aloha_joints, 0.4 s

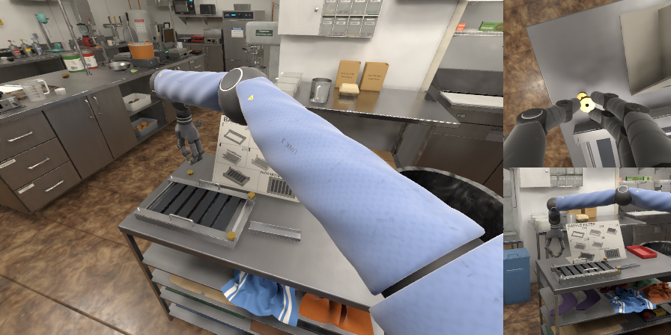R joints 101 -13 -127 32 -75 39 -88, 1007 126 88, 1 1 -100, -70 -72 -1, 13, tips 0 -22 176, 15 15 178, -15 13 178. Torso joints 653. Head -9 35. Camera 146 -14 634, 80 -12 -58, -15 -99 0
[1.759, -0.233, -2.223, 0.566, -1.313, 0.675, -1.534, 0.09, 0.000, -0.022, 0.176, 0.015, 0.015, 0.178, -0.015, 0.013, 0.178, 0.653, -0.154, 0.617]

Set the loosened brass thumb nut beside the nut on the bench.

[1.676, -0.271, -2.302, 0.399, -1.320, 0.725, -1.084, 0.00, 0.000, -0.012, 0.173, 0.015, 0.005, 0.175, -0.015, 0.007, 0.175, 0.651, -0.153, 0.617]
